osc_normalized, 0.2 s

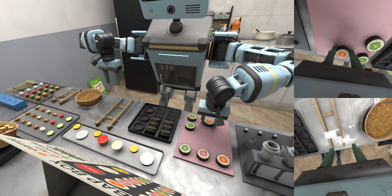R 412 -261 953, 1 0 -100, 0 -100 0, 56. L 419 239 831, -27 0 -96, 1 -100 0, 42. Base. Camera 948 187 1273, -76 -36 -54, -40 92 -5

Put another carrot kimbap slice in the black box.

[0.000, 0.000, 0.000, 0.000, 0.000, 0.000, -0.01, 0.009, -0.047, 0.103, 0.006, -0.037, 0.002, 0.26, 0.000, 0.000, 0.000]
